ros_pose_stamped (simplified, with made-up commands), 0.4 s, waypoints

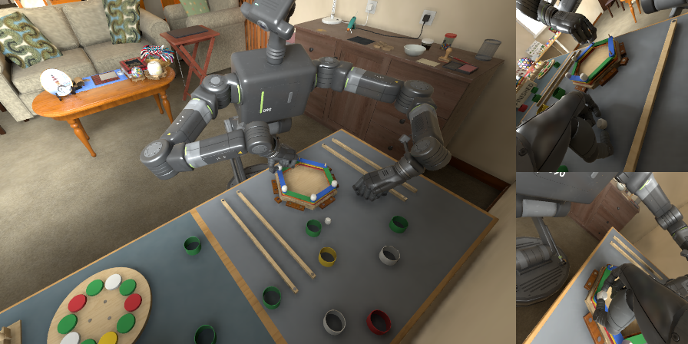R 377 -83 41, 0 0 -100, -35 94 0, 5, tips 17 32 106, 18 60 108, 7 44 63, -10 42 56, -22 42 51. L 553 162 -2, 0 0 -100, 33 94 0, 17, tips 17 -25 107, 17 -69 107, 7 -43 74, -10 -40 66, -22 -39 59. Base. Camera 940 -333 637, -68 20 -70, 31 95 -3
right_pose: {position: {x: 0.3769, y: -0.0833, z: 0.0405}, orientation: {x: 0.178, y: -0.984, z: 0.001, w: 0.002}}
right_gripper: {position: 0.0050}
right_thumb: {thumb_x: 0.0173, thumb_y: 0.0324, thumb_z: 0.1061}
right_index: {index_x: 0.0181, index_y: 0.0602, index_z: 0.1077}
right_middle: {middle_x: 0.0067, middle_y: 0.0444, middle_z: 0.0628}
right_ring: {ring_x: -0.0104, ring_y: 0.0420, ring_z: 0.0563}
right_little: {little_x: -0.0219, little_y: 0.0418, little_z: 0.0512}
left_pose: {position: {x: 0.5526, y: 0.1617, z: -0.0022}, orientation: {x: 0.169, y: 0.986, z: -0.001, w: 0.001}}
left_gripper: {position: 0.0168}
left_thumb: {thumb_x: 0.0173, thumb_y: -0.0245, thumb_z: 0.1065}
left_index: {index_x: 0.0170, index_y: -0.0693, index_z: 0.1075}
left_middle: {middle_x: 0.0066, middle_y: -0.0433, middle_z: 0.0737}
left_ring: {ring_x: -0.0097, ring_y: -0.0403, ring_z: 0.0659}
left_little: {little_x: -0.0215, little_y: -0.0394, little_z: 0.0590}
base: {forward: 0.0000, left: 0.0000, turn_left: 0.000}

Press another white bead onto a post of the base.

right_pose: {position: {x: 0.3765, y: -0.0838, z: 0.0366}, orientation: {x: 0.178, y: -0.984, z: 0.001, w: 0.002}}
right_gripper: {position: 0.0000}
right_thumb: {thumb_x: 0.0183, thumb_y: 0.0354, thumb_z: 0.1051}
right_index: {index_x: 0.0191, index_y: 0.0542, index_z: 0.1057}
right_middle: {middle_x: 0.0067, middle_y: 0.0445, middle_z: 0.0628}
right_ring: {ring_x: -0.0104, ring_y: 0.0430, ring_z: 0.0553}
right_little: {little_x: -0.0212, little_y: 0.0410, little_z: 0.0518}
left_pose: {position: {x: 0.5524, y: 0.1617, z: -0.0019}, orientation: {x: 0.169, y: 0.986, z: -0.001, w: 0.001}}
left_gripper: {position: 0.0095}
left_thumb: {thumb_x: 0.0173, thumb_y: -0.0295, thumb_z: 0.1065}
left_index: {index_x: 0.0170, index_y: -0.0643, index_z: 0.1075}
left_middle: {middle_x: 0.0066, middle_y: -0.0434, middle_z: 0.0736}
left_ring: {ring_x: -0.0098, ring_y: -0.0403, ring_z: 0.0656}
left_little: {little_x: -0.0212, little_y: -0.0395, little_z: 0.0586}
base: {forward: -0.0001, left: 0.0001, turn_left: 0.000}
